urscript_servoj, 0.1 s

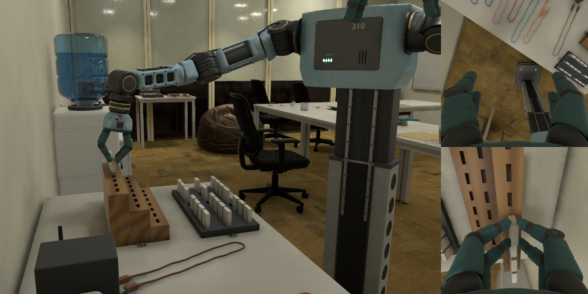R joints 56 48 -50 50 60 -76 28, 578 -497 204, 14 -10 -99, 84 -52 17, 6, tips 19 -12 130, 19 11 130, -19 11 130, -19 -12 131. L joints 138 37 -122 78 -54 98 -56, 503 232 562, 0 0 -100, 0 -100 0, 112, tips 19 66 131, 19 -66 131, -19 -66 131, -19 66 131. Torso joints 822. Base. Camera 1240 457 468, -76 -62 -20, -64 77 1
servoj([0.9714, 0.8332, -0.8807, 0.8663, 1.0485, -1.3277, 0.4808]) # right
rq_move(240) # right
set_thumb([0.019, -0.012, 0.130]) # right
set_index([0.019, 0.011, 0.130]) # right
set_middle([-0.019, 0.011, 0.130]) # right
set_ring([-0.019, -0.012, 0.131]) # right
servoj([2.4095, 0.6372, -2.1290, 1.3698, -0.9437, 1.7109, -0.9827]) # left
rq_move(0) # left
set_thumb([0.019, 0.066, 0.131]) # left
set_index([0.019, -0.066, 0.131]) # left
set_middle([-0.019, -0.066, 0.131]) # left
set_ring([-0.019, 0.066, 0.131]) # left
set_torso([0.822])
set_base([0.000, 0.000, 0.0000])

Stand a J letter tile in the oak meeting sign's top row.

servoj([0.9711, 0.8219, -0.8819, 0.8435, 1.0482, -1.3228, 0.4733]) # right
rq_move(255) # right
set_thumb([0.019, 0.000, 0.124]) # right
set_index([0.019, -0.009, 0.120]) # right
set_middle([-0.019, -0.011, 0.119]) # right
set_ring([-0.019, 0.011, 0.119]) # right
set_base([0.000, 0.000, -0.0001])
